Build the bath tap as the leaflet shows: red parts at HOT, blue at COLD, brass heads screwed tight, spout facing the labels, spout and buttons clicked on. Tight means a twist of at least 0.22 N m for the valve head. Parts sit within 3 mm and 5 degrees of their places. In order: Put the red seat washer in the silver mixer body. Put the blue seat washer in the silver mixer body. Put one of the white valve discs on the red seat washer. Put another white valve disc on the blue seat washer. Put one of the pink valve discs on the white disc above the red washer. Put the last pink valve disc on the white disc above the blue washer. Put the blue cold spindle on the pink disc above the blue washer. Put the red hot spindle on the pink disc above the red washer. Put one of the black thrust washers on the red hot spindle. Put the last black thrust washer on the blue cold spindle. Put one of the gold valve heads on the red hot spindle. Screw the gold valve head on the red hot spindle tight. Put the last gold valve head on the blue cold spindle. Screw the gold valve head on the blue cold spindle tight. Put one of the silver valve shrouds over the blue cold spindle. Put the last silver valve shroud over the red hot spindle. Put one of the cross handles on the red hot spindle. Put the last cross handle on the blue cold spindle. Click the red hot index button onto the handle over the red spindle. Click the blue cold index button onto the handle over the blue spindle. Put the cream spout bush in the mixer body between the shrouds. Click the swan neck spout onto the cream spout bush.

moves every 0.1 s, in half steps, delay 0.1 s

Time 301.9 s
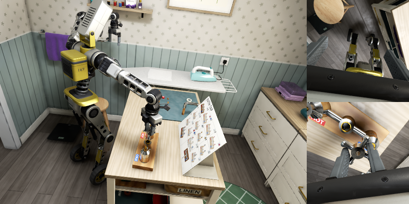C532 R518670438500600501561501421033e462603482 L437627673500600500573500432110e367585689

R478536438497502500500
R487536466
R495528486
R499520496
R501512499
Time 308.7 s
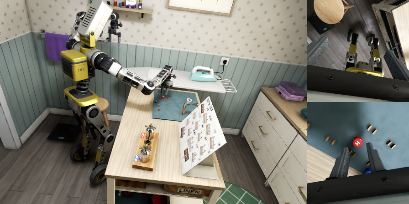C532 R552701605500600500573500432033e515657544 L437627673500600500573500431110e367585689

hold
hold
R499518499
R499536499
R499540499
R499534501
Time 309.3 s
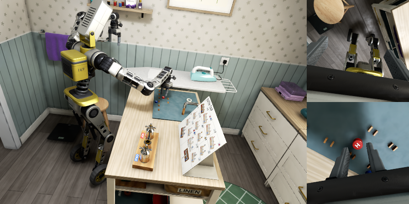C532 R551704605500600500573500432033e514658543 L437627673500600500573500432110e367585689

R499524501
R500516500
hold
R500502500
R500500500500500500477
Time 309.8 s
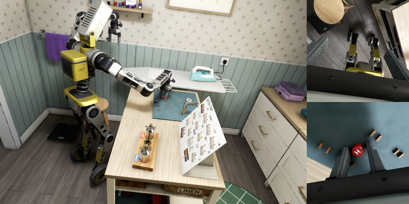C532 R551710605500600500573500432033e513660544 L437627673500600500573500432110e367585689

hold
hold
hold
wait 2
R497478491500504500500
R494456476500508500500
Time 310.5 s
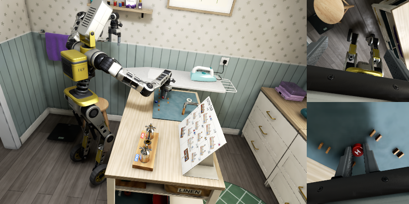C532 R551710605500600500573500432021e513660544 L437627673500600500573500432110e367585689

R485448443500518500500
R479456413500528500500
R477462396500534500500
R474468393499536501500
R472472392500536503500
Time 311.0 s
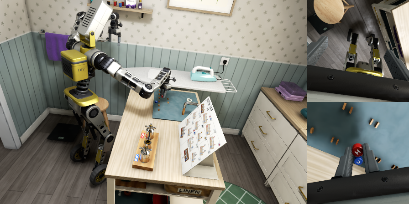C532 R547698585501600500556500417021e510650520 L437627673500600500573500431110e367585689

R474474393501536501500
R476476402500532500500
R477478412499530501500
R477478412500530503500e454342472
R476476402501534501500e440366477
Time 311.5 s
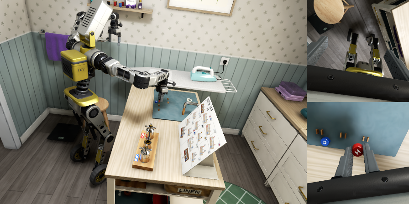C532 R540692559500600500529500404021e500612501 L437627673500600500573500432110e367585689

R475474392500536500500e430392478
R474474390500536500500
R474474393499534501500
R475474392499536501500
R475476392499536501500
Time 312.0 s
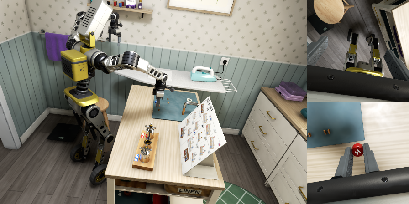C532 R533685531500600500497500400021e481590496 L437627673500600500573500432110e367585689

R474476393500534500500
R474474393500534500500
R474474393499536501500
R474478393499536501500e449494487
R475480392499536501500
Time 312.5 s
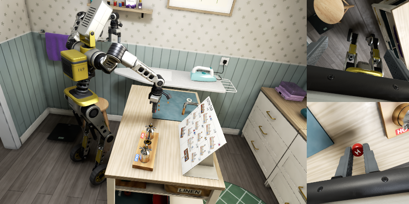C532 R526678502500600501464501407021e465584492 L437627673500600500573500432110e367585689

R476484399499532501500
R480492414500528500500
R484502436499522499500
R489508459497514500500
R495508477499508501500e507498502
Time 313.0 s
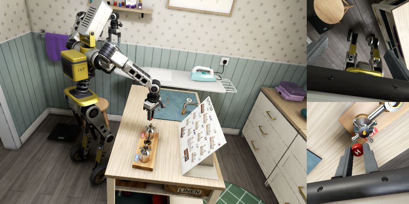C532 R521676481500600501442501418021e459585490 L437627673500600500573500432110e367585689

R499508490
R500508497
R500506500
hold
hold
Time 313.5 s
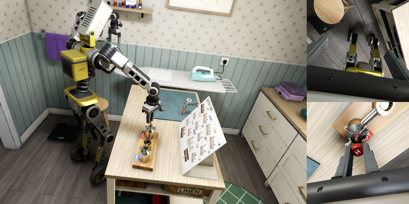C532 R521678477500600500439500421021e461585490 L437627673500600500573500432110e367585689

R509508495
R515516489
R513518491
R506514495
R501512499
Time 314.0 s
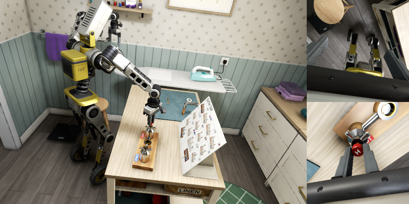C532 R523681476500600500439500420021e463588489 L437627673500600500573500432110e367585689

R500512500
R500516500
R500516500
R500514500
R500514500
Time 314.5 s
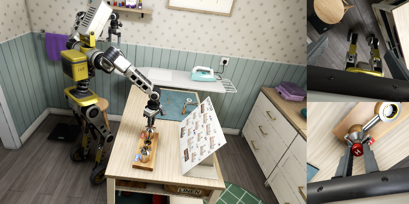C532 R523684476500600500439500420021e465589489 L436627673500600500573500432110e367585689

hold
hold
R500506500
R500496500
hold
R500494500
